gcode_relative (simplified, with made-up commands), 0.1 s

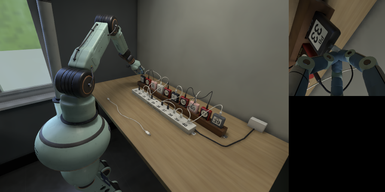R 605 371 140, 68 -4 -74, 74 0 68, 0, tips 0 -5 145, 7 5 147, -7 4 148. Base. Camera -100 -619 556, 53 71 -48, 81 -58 3

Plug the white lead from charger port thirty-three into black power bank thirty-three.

G91 G1 X1.7 Y-0.7 Z0.7 A0.1 B2.5 C0.0 S0.0
M100 (thumb) 0.0 -2.4 0.7
M100 (index) 3.0 0.9 0.9
M100 (middle) -2.8 2.7 1.5
